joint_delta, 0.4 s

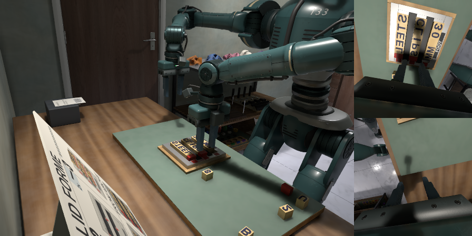R joints 96 63 -105 116 -92 80 -39, 402 -272 143, 0 0 -100, 100 3 0, 50. L joints 88 15 -107 87 -91 72 -18, 461 24 79, 1 -1 -100, -100 0 -1, 32. Torso joints 438. Base. Camera 868 521 423, -48 -79 -39, -86 51 4

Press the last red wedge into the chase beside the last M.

L525650474660473495182500 B500500500
